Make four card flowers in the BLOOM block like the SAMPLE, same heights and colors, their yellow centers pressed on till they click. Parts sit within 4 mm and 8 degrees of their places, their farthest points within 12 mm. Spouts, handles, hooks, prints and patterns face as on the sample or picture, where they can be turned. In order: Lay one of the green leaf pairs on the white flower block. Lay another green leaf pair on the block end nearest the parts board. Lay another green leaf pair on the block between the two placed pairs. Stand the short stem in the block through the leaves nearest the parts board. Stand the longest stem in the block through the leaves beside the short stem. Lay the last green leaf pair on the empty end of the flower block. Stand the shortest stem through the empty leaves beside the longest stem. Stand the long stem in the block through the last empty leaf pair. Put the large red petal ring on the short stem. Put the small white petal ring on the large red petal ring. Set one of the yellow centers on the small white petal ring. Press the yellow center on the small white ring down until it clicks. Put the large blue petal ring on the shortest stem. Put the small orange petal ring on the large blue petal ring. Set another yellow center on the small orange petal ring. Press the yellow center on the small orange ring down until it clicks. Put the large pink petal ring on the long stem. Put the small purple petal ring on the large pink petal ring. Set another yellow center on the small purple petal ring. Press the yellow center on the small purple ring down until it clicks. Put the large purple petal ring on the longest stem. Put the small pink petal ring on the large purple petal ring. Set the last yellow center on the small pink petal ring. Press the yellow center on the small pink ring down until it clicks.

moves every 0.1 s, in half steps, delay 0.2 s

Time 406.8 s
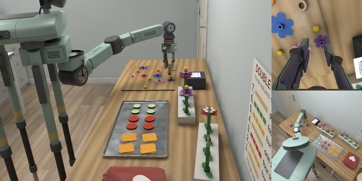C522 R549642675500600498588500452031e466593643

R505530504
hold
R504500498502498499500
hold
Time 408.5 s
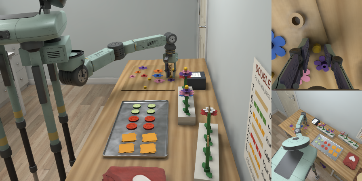C522 R551656677500600500588500453031e467600643

R500500500
hold
hold
hold
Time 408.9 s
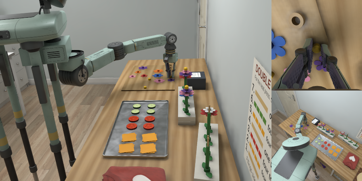C522 R551656677500600500588500453016e467600643

hold
R498470496
R497436490
R493412470
R487412448
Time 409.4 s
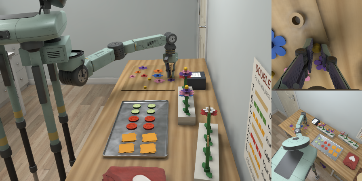C522 R551654677500600500588500453016e467599643

R480426426
R476442410
R473458396
R473470392
